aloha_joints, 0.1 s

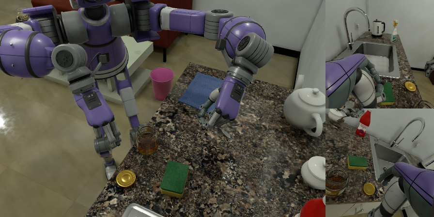R joints 148 37 -104 107 -100 65 -121, 553 -66 143, 0 0 -100, 97 26 0, 73, tips 15 3 125, 24 91 126, 6 90 125, -10 40 66. L joints 130 44 -83 62 123 -67 7, 642 170 196, -21 -55 -81, -93 37 -1, 0, tips 18 -36 107, 19 -54 108, 7 -44 65, -10 -42 58. Torso joints 373. Camera 1032 -70 694, -66 23 -71, 34 94 -1
[2.270, 0.763, -1.455, 1.078, 2.151, -1.166, 0.116, 0.00, 0.018, -0.036, 0.107, 0.019, -0.054, 0.108, 0.007, -0.044, 0.065, -0.010, -0.042, 0.058, 2.585, 0.653, -1.816, 1.864, -1.737, 1.138, -2.111, 0.76, 0.015, 0.003, 0.125, 0.024, 0.091, 0.126, 0.006, 0.090, 0.125, -0.010, 0.040, 0.066, 0.373]

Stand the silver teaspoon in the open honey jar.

[2.240, 0.833, -1.428, 1.195, 2.242, -1.076, 0.263, 0.00, 0.018, -0.040, 0.105, 0.020, -0.051, 0.106, 0.007, -0.044, 0.067, -0.010, -0.042, 0.058, 2.587, 0.653, -1.815, 1.864, -1.735, 1.140, -2.111, 0.76, 0.015, 0.003, 0.125, 0.024, 0.091, 0.126, 0.006, 0.091, 0.125, -0.010, 0.040, 0.066, 0.373]
